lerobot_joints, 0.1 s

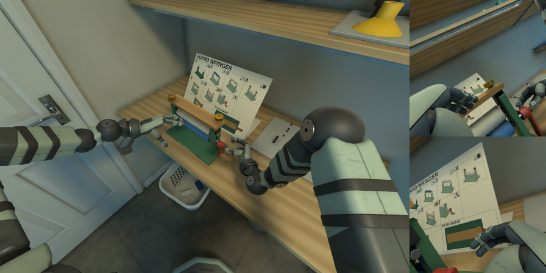R joints 113 -3 4 112 -36 73 41, 568 -58 84, 58 77 -26, 80 -60 0, 39, tips 11 14 104, 20 65 105, 5 65 105, -8 34 55. L joints 127 50 17 103 -37 -23 -62, 521 153 176, 11 -66 -74, -56 57 -60, 81, tips 13 10 103, 18 -89 104, 3 -89 105, -11 -90 102. Torso joints 733. Base. Camera 133 7 605, 67 6 -74, 9 -100 0
{"right_j1.pos": 113.1, "right_j2.pos": -2.6, "right_j3.pos": 4.4, "right_j4.pos": 111.8, "right_j5.pos": -36.1, "right_j6.pos": 73.2, "right_j7.pos": 40.8, "right_grip.pos": 48, "right_thumb_x.pos": 11.3, "right_thumb_y.pos": 13.8, "right_thumb_z.pos": 104.3, "right_index_x.pos": 19.8, "right_index_y.pos": 65.0, "right_index_z.pos": 105.2, "right_middle_x.pos": 4.9, "right_middle_y.pos": 65.0, "right_middle_z.pos": 105.3, "right_ring_x.pos": -8.3, "right_ring_y.pos": 34.1, "right_ring_z.pos": 55.2, "left_j1.pos": 127.5, "left_j2.pos": 50.3, "left_j3.pos": 16.8, "left_j4.pos": 102.6, "left_j5.pos": -37.2, "left_j6.pos": -23.3, "left_j7.pos": -62.0, "left_grip.pos": 100, "left_thumb_x.pos": 12.6, "left_thumb_y.pos": 10.3, "left_thumb_z.pos": 103.3, "left_index_x.pos": 17.8, "left_index_y.pos": -89.0, "left_index_z.pos": 104.3, "left_middle_x.pos": 3.3, "left_middle_y.pos": -89.5, "left_middle_z.pos": 105.3, "left_ring_x.pos": -10.6, "left_ring_y.pos": -90.1, "left_ring_z.pos": 102.1, "t1.pos": 733.3, "forward.pos": 0.0, "left.pos": 0.0, "turn_left.pos": 0.0}

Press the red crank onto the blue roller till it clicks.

{"right_j1.pos": 113.2, "right_j2.pos": -0.3, "right_j3.pos": 7.9, "right_j4.pos": 111.2, "right_j5.pos": -32.8, "right_j6.pos": 72.0, "right_j7.pos": 40.1, "right_grip.pos": 48, "right_thumb_x.pos": 12.4, "right_thumb_y.pos": 14.3, "right_thumb_z.pos": 104.4, "right_index_x.pos": 19.8, "right_index_y.pos": 65.2, "right_index_z.pos": 105.3, "right_middle_x.pos": 5.0, "right_middle_y.pos": 64.9, "right_middle_z.pos": 105.3, "right_ring_x.pos": -8.3, "right_ring_y.pos": 34.2, "right_ring_z.pos": 54.6, "left_j1.pos": 127.4, "left_j2.pos": 50.3, "left_j3.pos": 16.9, "left_j4.pos": 102.5, "left_j5.pos": -37.2, "left_j6.pos": -23.3, "left_j7.pos": -62.0, "left_grip.pos": 100, "left_thumb_x.pos": 12.6, "left_thumb_y.pos": 10.3, "left_thumb_z.pos": 103.3, "left_index_x.pos": 17.8, "left_index_y.pos": -89.0, "left_index_z.pos": 104.3, "left_middle_x.pos": 3.3, "left_middle_y.pos": -89.5, "left_middle_z.pos": 105.3, "left_ring_x.pos": -10.6, "left_ring_y.pos": -90.1, "left_ring_z.pos": 102.1, "t1.pos": 733.3, "forward.pos": 0.1, "left.pos": 0.2, "turn_left.pos": 0.0}
